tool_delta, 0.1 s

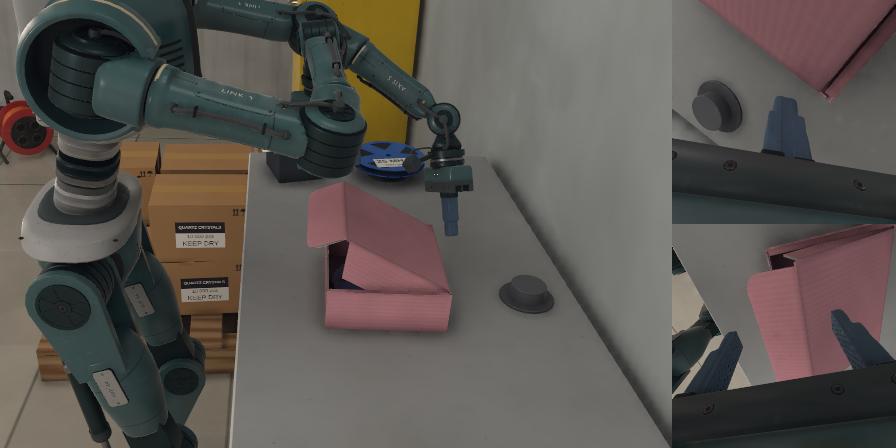R 14 512 1176, 12 99 -1, 99 -12 4, 88. L 255 664 1217, 13 91 -39, -29 41 86, 0. Base. Camera 743, 3 48 88, 100 -5 0

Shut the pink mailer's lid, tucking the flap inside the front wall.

R500500500 L512501522500500500500 B500500500
